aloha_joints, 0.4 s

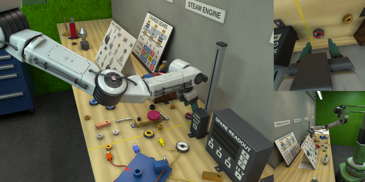R joints 42 62 -75 57 -125 65 11, 996 -90 61, 37 2 -93, -4 100 0, 59. Torso joints 528. Base. Camera 477 -788 683, 29 79 -54, 94 -34 0
[0.733, 1.081, -1.301, 0.997, -2.189, 1.141, 0.188, 0.62, 0.528, 0.000, 0.000, 0.000]

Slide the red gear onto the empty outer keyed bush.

[0.724, 1.067, -1.305, 0.971, -2.194, 1.115, 0.176, 0.62, 0.528, 0.000, 0.000, 0.000]
